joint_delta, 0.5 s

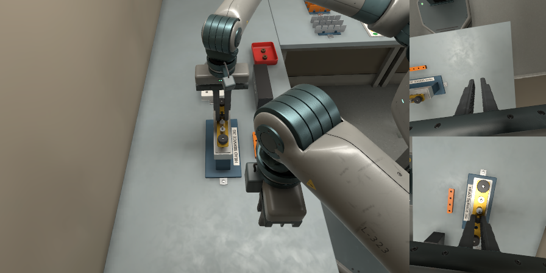R joints 107 19 -98 87 -74 89 -23, 635 -47 143, 0 0 -100, 100 0 0, 13. L joints 122 48 -102 102 113 -97 53, 564 286 240, 0 0 -100, 0 100 0, 16. Torso joints 550. Base. Camera 647 477 729, 5 -61 -79, -100 -1 -5

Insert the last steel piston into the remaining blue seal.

R501499501499502502500515 L500500500501500500500500 B500500500
